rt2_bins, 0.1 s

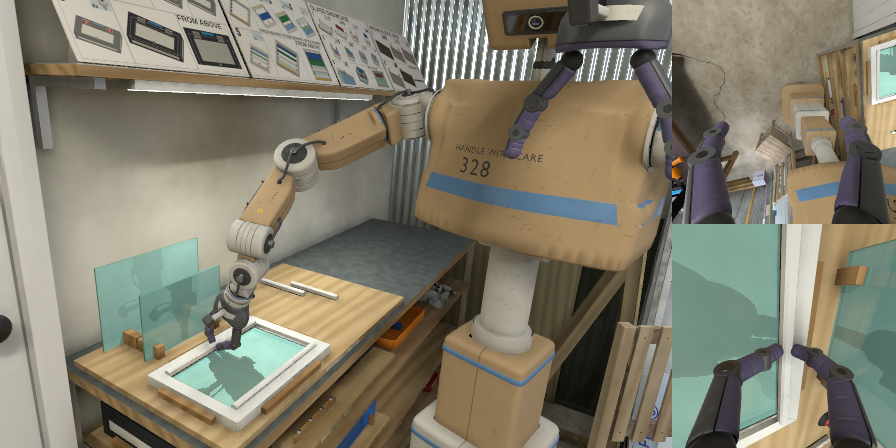R 426 -473 44, 10 -42 -90, 23 -87 44, 7, tips 0 -8 143, 0 15 145. L 392 214 563, 0 0 -100, 0 -100 0, 126, tips 0 75 146, 0 -74 147. Base. Camera 879 355 607, -68 -68 -28, -72 70 4

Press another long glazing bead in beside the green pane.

0 129 128 131 128 128 128 255 128 128 128 128 128 128 129 128 128 128 128 128 0 128 128 128 128 128 128 128 128 128
